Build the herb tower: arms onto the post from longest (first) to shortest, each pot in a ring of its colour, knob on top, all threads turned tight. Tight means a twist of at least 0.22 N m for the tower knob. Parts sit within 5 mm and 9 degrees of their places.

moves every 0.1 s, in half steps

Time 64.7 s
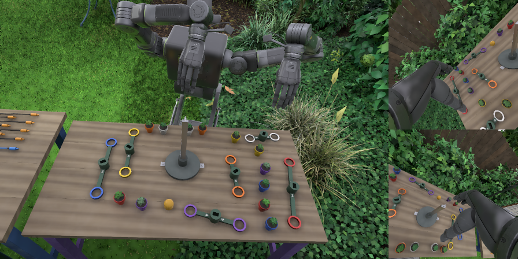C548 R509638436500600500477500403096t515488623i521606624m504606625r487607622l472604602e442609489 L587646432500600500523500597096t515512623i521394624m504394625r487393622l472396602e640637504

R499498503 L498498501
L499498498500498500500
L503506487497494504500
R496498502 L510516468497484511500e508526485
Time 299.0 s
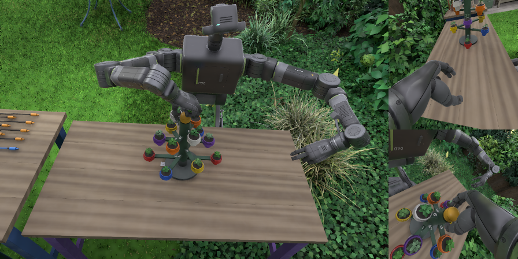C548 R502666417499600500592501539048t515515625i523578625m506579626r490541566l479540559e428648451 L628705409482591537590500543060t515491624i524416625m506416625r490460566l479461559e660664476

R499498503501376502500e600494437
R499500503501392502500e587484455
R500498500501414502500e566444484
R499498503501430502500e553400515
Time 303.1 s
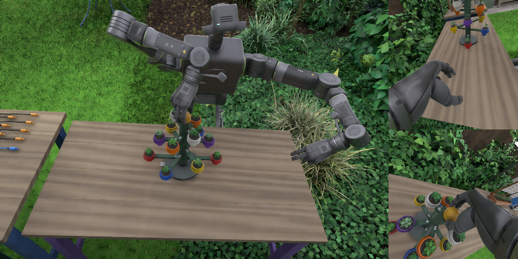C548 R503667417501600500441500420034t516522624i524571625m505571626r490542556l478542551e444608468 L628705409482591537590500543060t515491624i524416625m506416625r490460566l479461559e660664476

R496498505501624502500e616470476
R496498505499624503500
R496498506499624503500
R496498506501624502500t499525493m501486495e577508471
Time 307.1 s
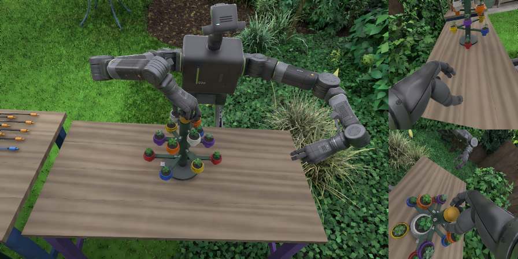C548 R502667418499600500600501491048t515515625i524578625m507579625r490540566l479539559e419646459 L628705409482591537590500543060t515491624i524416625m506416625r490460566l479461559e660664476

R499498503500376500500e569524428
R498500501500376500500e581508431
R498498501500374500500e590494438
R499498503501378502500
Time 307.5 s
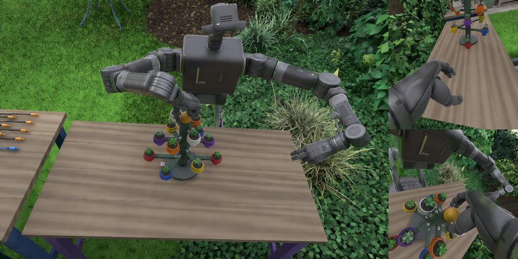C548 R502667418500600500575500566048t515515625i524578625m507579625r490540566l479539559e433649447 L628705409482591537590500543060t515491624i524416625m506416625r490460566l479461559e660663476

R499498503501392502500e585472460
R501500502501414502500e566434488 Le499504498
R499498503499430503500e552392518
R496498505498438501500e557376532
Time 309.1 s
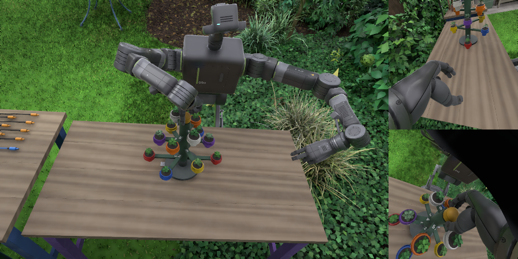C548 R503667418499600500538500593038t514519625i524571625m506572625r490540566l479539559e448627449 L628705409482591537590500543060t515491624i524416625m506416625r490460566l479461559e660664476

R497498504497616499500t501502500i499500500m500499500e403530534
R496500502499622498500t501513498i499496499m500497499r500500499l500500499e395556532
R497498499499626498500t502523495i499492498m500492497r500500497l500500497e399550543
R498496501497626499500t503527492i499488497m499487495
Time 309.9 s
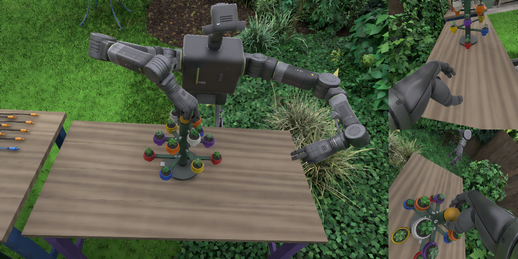C548 R503667418499600501592501460033t515522624i524570625m506572625r490540561l479540555e419630469 L628705409482591537590500543060t515491624i524416625m506416625r490460566l479461559e660664476

R496496502497614499500
R496498502498610501500r500501497l500500498e534412557
R496498502498608501500
R495498503498608501500e557432515
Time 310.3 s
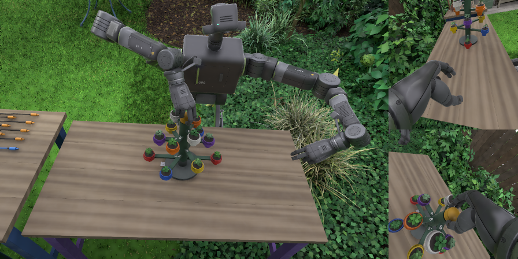C548 R503667418500600501542501409033t515523624i524570626m506572625r490541558l479540552e423615480 L628705409482591537590500543060t515491624i524416625m506416625r490460566l479461559e660664476

R495498503498610501500r500501498l500501499e557462480
R494498501498616501500e563482447
R494498501499622503500e578490428
R495498503499626503500i498486496r499501499l500501499
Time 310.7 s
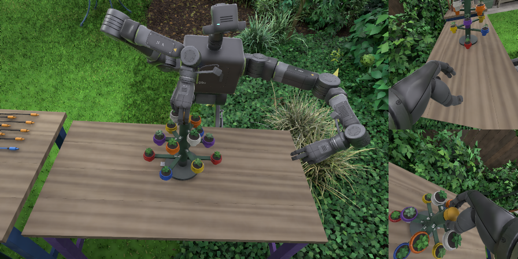C548 R503667417501600500468501405033t516523624i524570626m506572625r490542556l478541551e435610473 L628705409482591537590500543060t515491624i524416625m506416625r490460566l479461559e660664476

R495498503499624503500
R496496505499624503500
R494496505499624503500
R494498505501626502500
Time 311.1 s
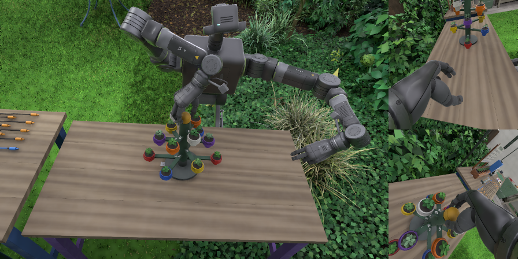C548 R503667417500600499409500458033t516522624i524570625m506571625r490543555l478542551e455604466 L628705409482591537590500543060t515491624i524416625m506416625r490460566l479461559e660664476

R496498505501626502500
R496498505501624502500e578508469
R496496506501610502500t499525492
R496496506500570500500
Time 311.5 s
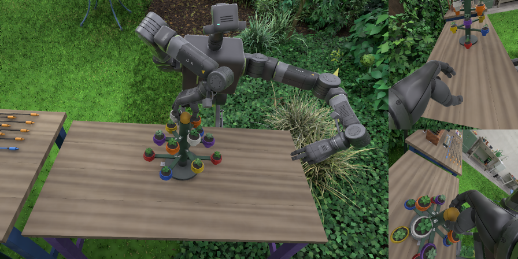C548 R502667417499600500405500532033t516522624i524569625m506571625r490543555l478542551e469605461 L628705409482591537590500543060t515491624i524416625m506416625r490460566l479461559e660664476

hold
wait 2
R497498504500500500500
hold
hold
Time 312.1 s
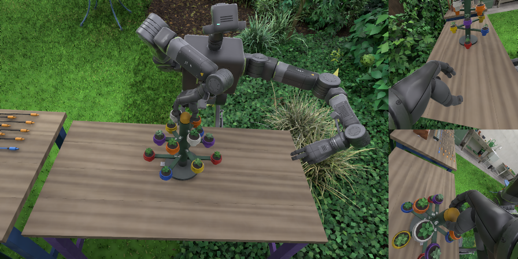C548 R502667417500600499408500538033t515521624i524568625m506570625r490543555l478542551e470606460 L628705409482591537590500543060t515491624i524416625m506416625r490460566l479461559e660664476

hold
hold
R497498504500500500500
hold
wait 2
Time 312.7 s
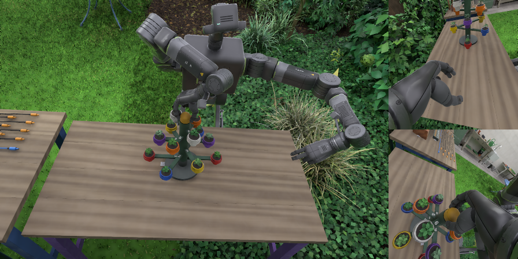C548 R502667417500600498408500539033t514521624i524568625m506570625r490543555l478542551e470606460 L628705409482591537590500543060t515491624i524416625m506416625r490460566l479461559e660664476

R500498504502494499500t500517497i499493499m500492498
R501496506504490500500t500503500i500499500m500499500
R501496506504488500500t500499500i500501500m500501500
R500498504503480501500t499499500i500501500m500501500
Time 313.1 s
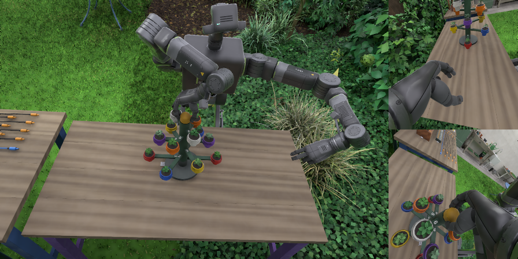C548 R502667417499600500406499534037t516519625i524570626m506572626r490543555l478542551e470606460 L628705409482591537590500543060t515491624i524416625m506416625r490460566l479461559e660664476

R500498504500446500500t499499500i500502500m500502500
R497498504500408500500t499498500i500502500m500503500
R497496504502382499500t499495499i500507499m500506499r500499502l500499502e438488528
R499498503502378499500t500496499i500507499r500499504l500499503
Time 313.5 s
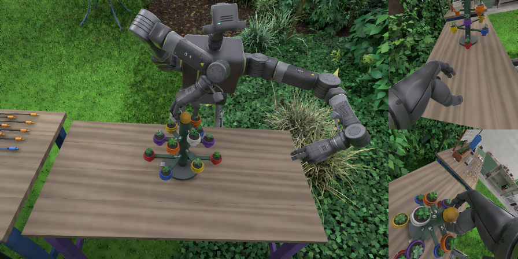C548 R502667418499600500403500476046t515515624i524576625m506576625r490542557l478542552e463605463 L628705409482591537590500543060t515491624i524416625m506416625r490460566l479461559e660664476

R499498503502376499500t500498500i500505500m500503500r500498507l500499503
R499500503500376500500l501498505e396522525
R498498501500376500500t500501500l501499503
R499498503500378500500t500501500i500499500r500500502l500500503e386550523
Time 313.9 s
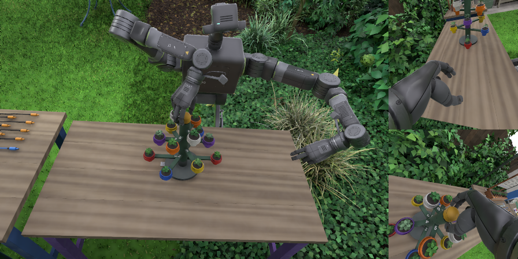C548 R503667418499600500452500413049t515515624i524579625m506578625r490540563l478540557e444608468 L628705409482591537590500543060t515491624i524416625m506416625r490460566l479461559e660664476

R497498504502376499500r500500502l500500502
R497498504500378500500r500500502e393576519
R496498502500378500500r500500502
R498498501500380500500l501500501
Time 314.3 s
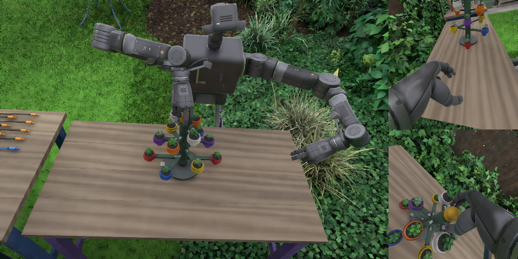C548 R503667418499600500530500405048t515515624i524578625m506578625r490540566l478540558e424621471 L628705409482591537590500543060t515491624i524416625m506416625r490460566l479461559e660664476

R498498501502380499500e443606477
R498498501502380499500l501499501e465618455
R496500502502378499500
R496500502502380499500
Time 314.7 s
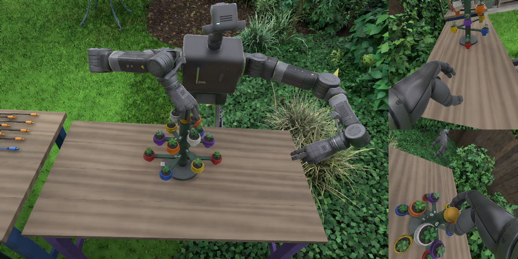C548 R502667418499600500589501454048t515515624i524578625m506578625r490540566l479539560e416641465 L628705409482591537590500543060t515491624i524416625m506416625r490460566l479461559e660664476

R498498501502378499500
R499498503500378500500
R499500503500376500500
R499500503500376500500e581506431
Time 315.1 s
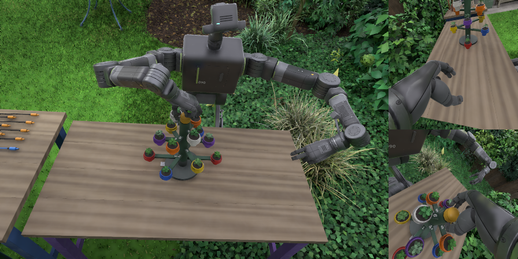C548 R502667418500600500595500531048t515515624i524578625m506578625r490540566l479539560e425649453 L628705409482591537590500543060t515491624i524416625m506416625r490460566l479461559e660664476

R498500501501376502500e590492438
R499498503501376502500
R499498503501392502500e586480458
R501498502501414502500e563438488
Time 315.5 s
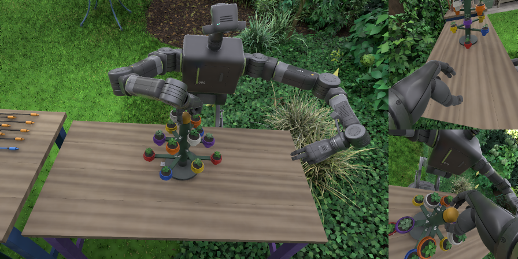C548 R503667418500600500547500588048t515515624i524578625m506578625r490540566l479539560e441648443 L628705409482591537590500543060t515491624i524416625m506416625r490460566l479461559e660664476

R498498501499428503500e554392517
R496496505498440501500e555374532
R495498503500460500500e544416525
hold
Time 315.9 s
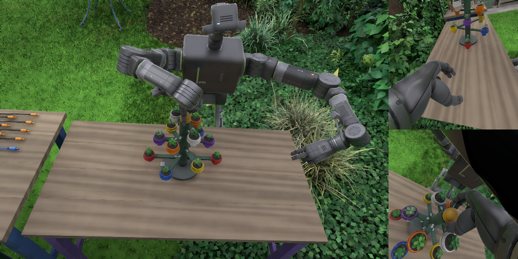C548 R503667418500600500515500599048t515515624i524578625m506578625r490540566l479539560e451628447 L628705410482591537590500543060t515491624i524416625m506416625r490460566l479461559e660664476

hold
hold
hold
hold
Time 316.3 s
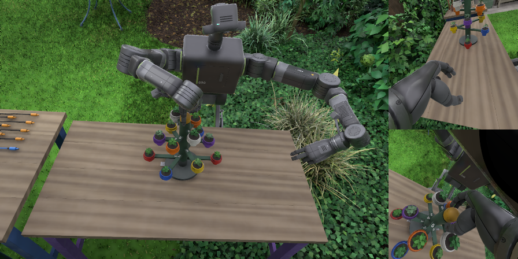C548 R502667417500600500514500599048t515515624i524578625m506578625r490540566l479539560e451628447 L628705409482591537590500543060t515491624i524416625m506416625r490460566l479461559e660664476

R499498503500504500500t500503500i500497500m500497500
R499498503500508500500t500505500i500495500m500495500
R496498502500510500500i500495500m500495500
R496498502500518500500t500504500i500495500m500495500
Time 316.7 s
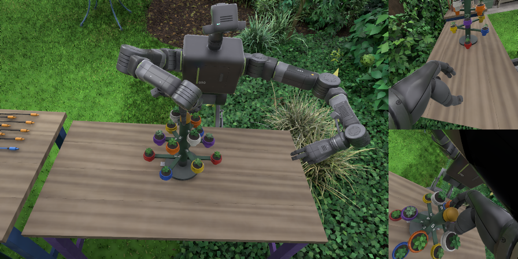C548 R503667417499600500519500598039t514519624i524573625m506573625r490540566l479539560e451628447 L628705409482591537590500543060t515491624i524416625m506416625r490460566l479461559e660664476

R497498504498552501500t500499500i500495500m500495500e467492519
R497500504497592499500i500495500m500495500e431502531
R496500505497618499500t501506499i499499499m500498499e399530536
R496500502499624498500t502516497i499495498m500494497r500500497l500501498e391552538
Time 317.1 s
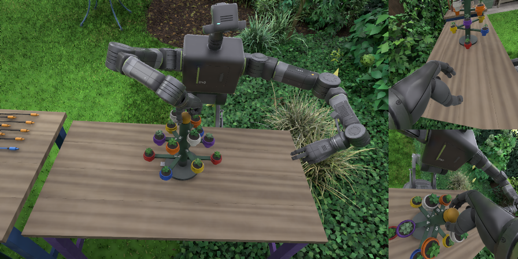C548 R502667418499600500570501571036t514519624i524570625m506571625r490540566l479539559e439629452 L628705409482591537590500543060t515491624i524416625m506416625r490460566l479461559e660663476

R497498499499624498500t503525495i498491498m500489496l500500497
R498498501499624498500t503524494i499489498m500487496r500500497l501500497
R499496503497624499500t503523494i498487497m500486495r500500497l501501498e429480581
R499498503497622499500t502523494r500500497l501501498
